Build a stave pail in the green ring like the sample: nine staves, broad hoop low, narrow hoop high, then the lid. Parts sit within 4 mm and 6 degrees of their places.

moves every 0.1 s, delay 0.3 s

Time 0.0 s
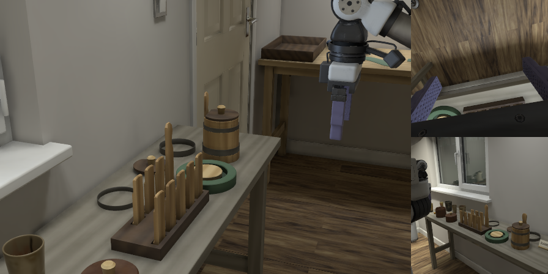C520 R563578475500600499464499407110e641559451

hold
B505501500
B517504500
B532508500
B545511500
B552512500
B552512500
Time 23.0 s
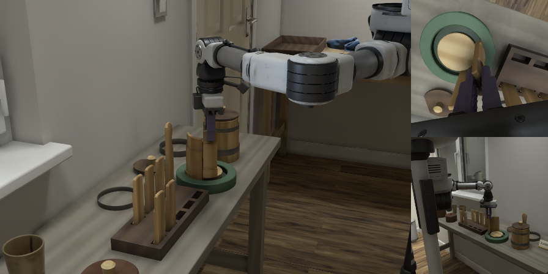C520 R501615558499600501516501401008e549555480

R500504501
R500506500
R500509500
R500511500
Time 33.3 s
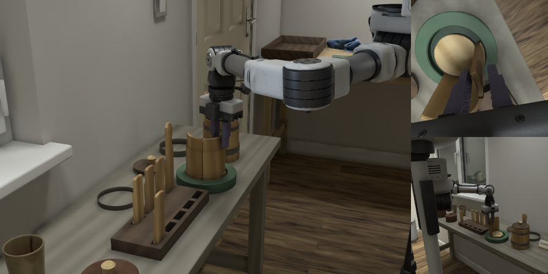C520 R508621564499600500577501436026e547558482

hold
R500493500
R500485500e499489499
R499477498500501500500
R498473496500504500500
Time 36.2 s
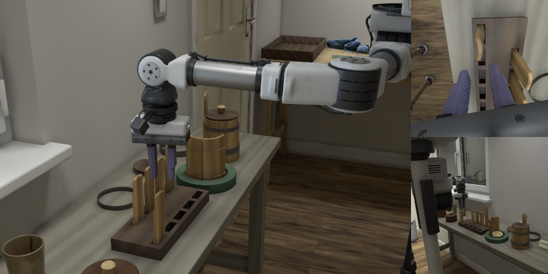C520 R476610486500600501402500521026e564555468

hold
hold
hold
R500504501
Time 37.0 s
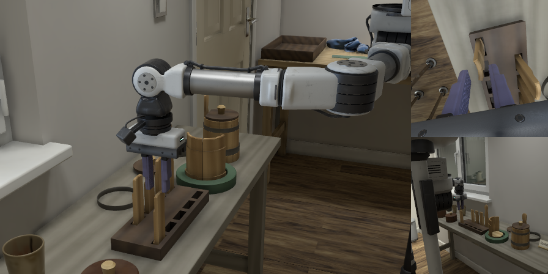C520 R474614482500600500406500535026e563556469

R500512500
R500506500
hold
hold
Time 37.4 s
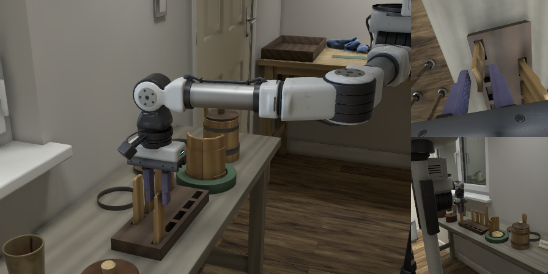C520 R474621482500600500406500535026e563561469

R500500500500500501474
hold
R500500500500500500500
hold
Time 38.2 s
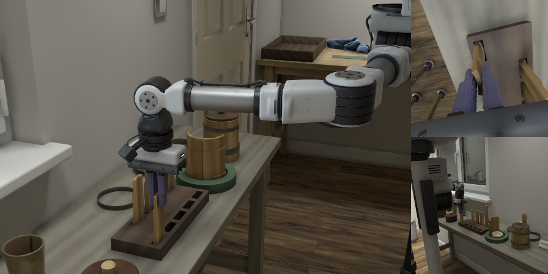C520 R474622483500600500406500535008e564562469

R500492500
R500483500e501489499
R501469501500498500500e501480498
R502456504500495500500
R505447511500487500500
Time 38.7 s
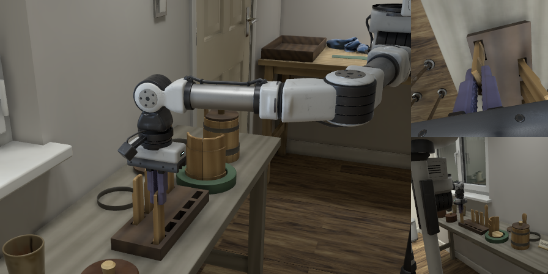C520 R474620483499600500406500535008e564561469

R508444519500478499500e501472501
R512446527500470499500e501469502
R514450533500464499500e501471503
R515463535500461499500e502477503
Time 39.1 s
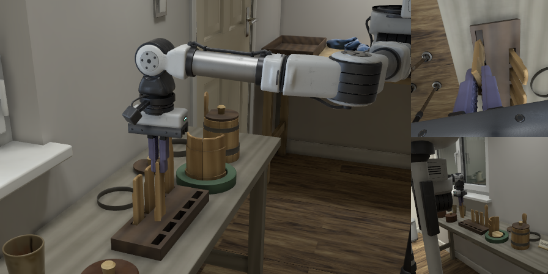C520 R476601486499600500402499522008e564552468

R515476535501460499500e500483503
R515489535501460499500e501489502
R515496535500461499500e500492502
R515500535500461499500e500492502
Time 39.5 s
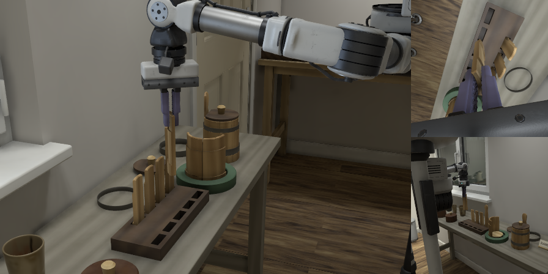C520 R481583500500600499405500470008e565540469

R515500535500460500500e499491503
R515500535500460500500e498490504
R515500535501460499500e497489505
R514500535501460499500e497487506
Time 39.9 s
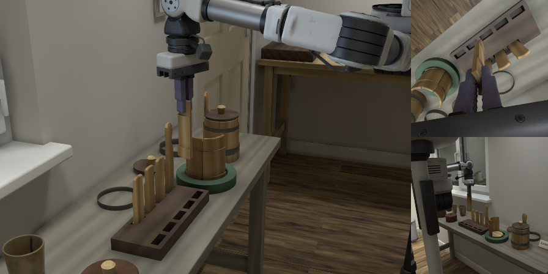C520 R488581514500600500437500422008e565536470

R515500534500460500500e496485508
R515500535500461500500e495485509
R515499535501461500500e495484510
R515500535501460500500e491495509
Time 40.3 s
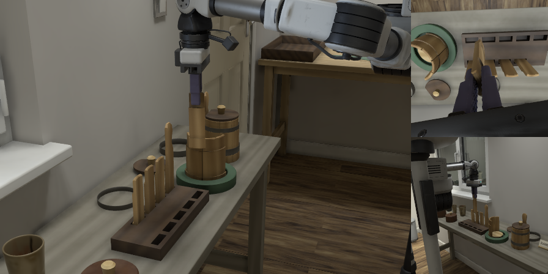C520 R494581529500600500490500400008e564531472

R515500534500460500500e488500509
R515500535500460499500e484506509
R514499535500460499500e485502510
R514500534500460500500e485499513
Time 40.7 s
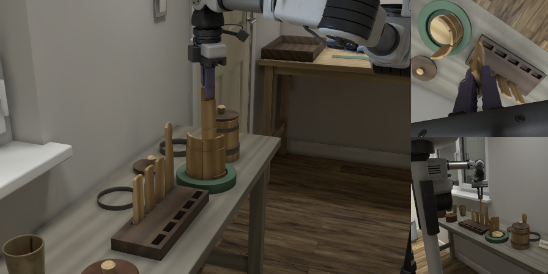C520 R500581544499600501547501412008e562525476

R515500534500461500500e484501514
R515501533500462500500
R513504531500465500500
R510514523500474500500
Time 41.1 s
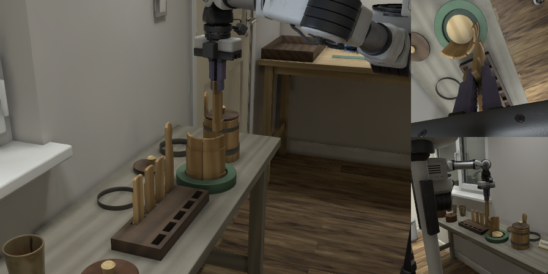C520 R506581559499600500588501452008e555526481

R506527515501483500500
R502542507501491500500e491514503
R501551502e491518501
R501552500
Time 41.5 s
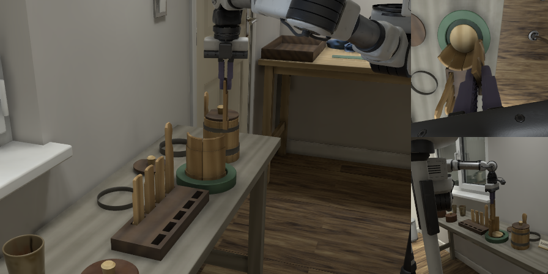C520 R511585571499600500600501494008e550523488

R501548500
R500536500
R500523500
R500510500
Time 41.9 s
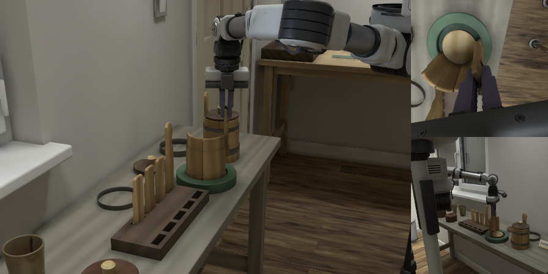C520 R512606572499600501600501499008e546531488

hold
hold
R499500499
R497501499
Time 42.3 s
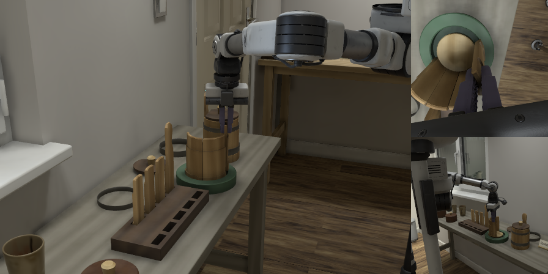C520 R512615572499600501600501499008e544537489

R497503498499501500500
R497504498
R498505499
R499506500e499500501
R500509500e499501501
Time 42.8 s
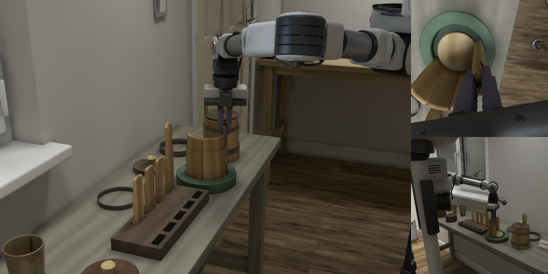C520 R511616571499600500600501498008e543537489

R500510500
R500510500
R500507500500500500518
R500504500
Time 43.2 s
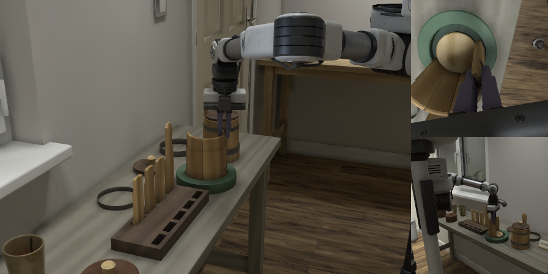C520 R510619571499600500600501498008e543538489

hold
hold
hold
hold
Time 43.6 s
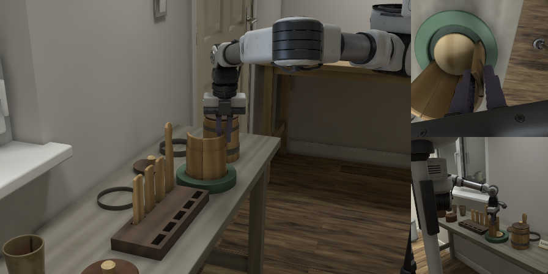C520 R510621571499600500600501498022e542540489

R500493500
R500484500
R499475499500502500500
R497472497500505500500e506485498
R493479491500512500500e508490494
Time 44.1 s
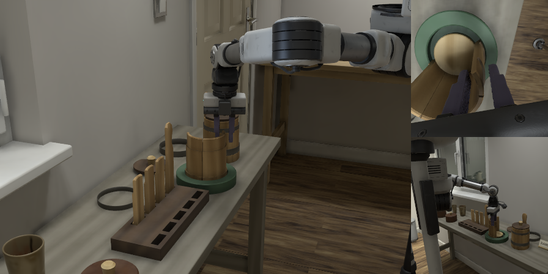C520 R510620571499600500600501498026e542539489

R489490485500521500500e508499491
R485498479501530499500e508507489
R481500475500536499500e509509487
R480500474500539500500e509509488
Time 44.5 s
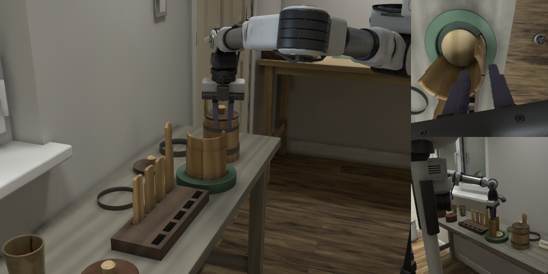C520 R509610569499600500599501489026e545534488

R480500474500540501500e508508490
R480500473500540501500e508509490
R480500473500540500500e507509491
R480500473500540500500e506507493
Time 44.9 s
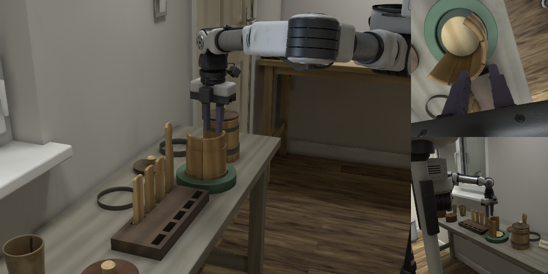C520 R502610559500600501582500443026e549538483

R480500473500540500500e505507494
R481501473500540500500e504507495
R480501474500540500500e503507496
R480500473500540501500e502507497
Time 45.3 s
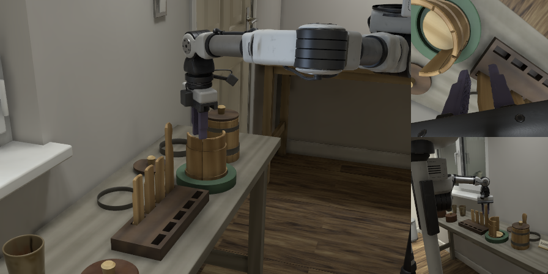C520 R493609548500600501537501407026e552541479

R480500473500540501500e501506498
R480500473500540501500e500506499
R480500474500540501500e499506500
R480500474500540501500e499506500
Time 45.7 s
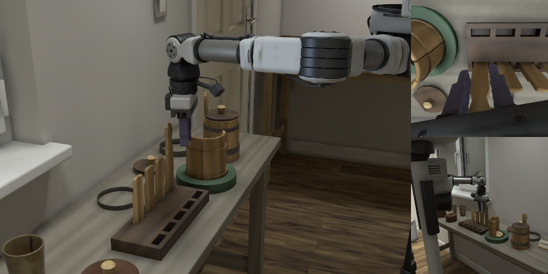C520 R485610536500600501479501402026e553545477

R480500473500540501500e498505501
R480500473500540500500e496505503
R480500473500539500500e495504504
R480500473500539501500e495503504
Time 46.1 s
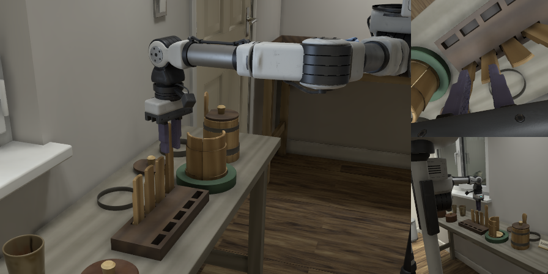C520 R476609525500600501429501430026e553547477

R481501473500540501500e496503504
R481501475499538501500e494502506
R482502477499534501500
R487506483500526501500
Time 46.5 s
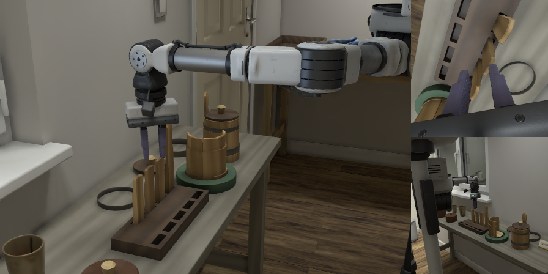C520 R468609513501600501402501480026e551549478

R493510489500517501500
R496508495500508501500
hold
R500500500500500500500
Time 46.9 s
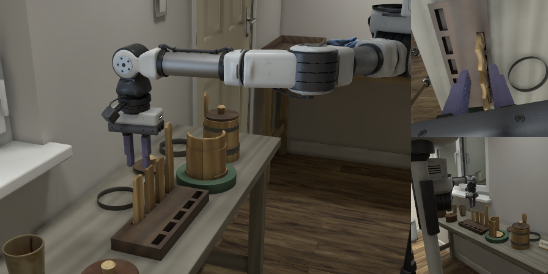C520 R461611504500600500404500529026e548551481

hold
R500501500
R500504501
R501509501499500500500
R501517501
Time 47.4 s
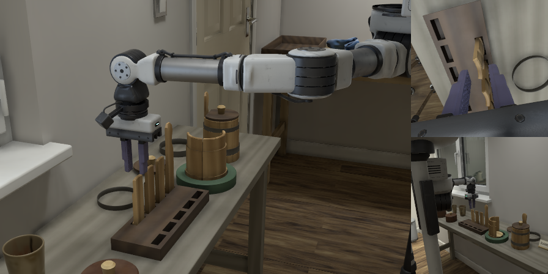C520 R460613502500600500406500535026e548553481

R501522500
R500519500e500505500
R500512500e499503501
R500505500
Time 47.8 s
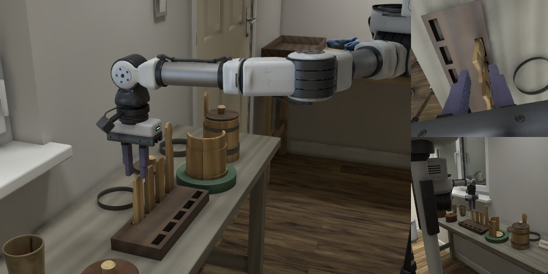C520 R460617503500600499406500535026e548555481

hold
hold
R500500500500500500474
hold
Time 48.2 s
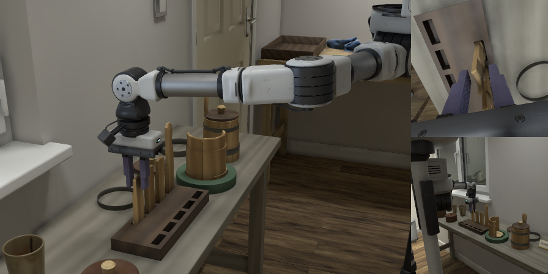C520 R460622503500600499406500535026e548557481

hold
hold
hold
hold
hold
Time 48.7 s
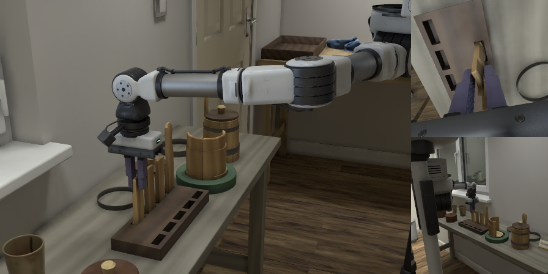C520 R460622503500600499406500535009e548557481

hold
R500493500
R500484500
R500468500
R500456500e502476500
R500447500e500472502
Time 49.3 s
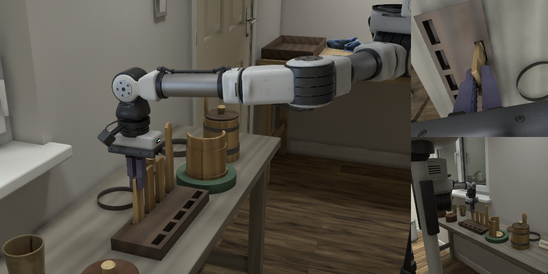C520 R460622503500600499406500535008e548557481

R500445499e499472504
R500446500e500473505
R501450501500501500500e501475505
R506462507500506500500e503482502
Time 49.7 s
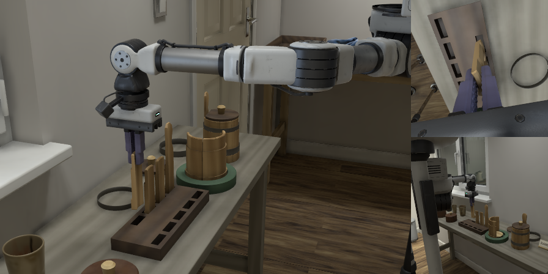C520 R460604503500600499406500535008e548548481

R514476515500513500500e507488496
R524489525500522500500e512494490
R531496535500530500500e513499488
R535500541500535499500e511501490
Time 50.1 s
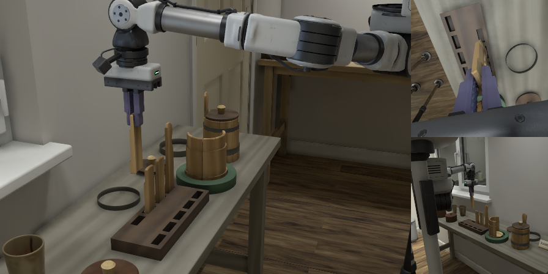C520 R461584504499600500408500539008e549538483

R535500544501537499500e508500493
R534500546501538499500e505500496
R533500547501538500500e500503499
R532500547500538500500e496504502
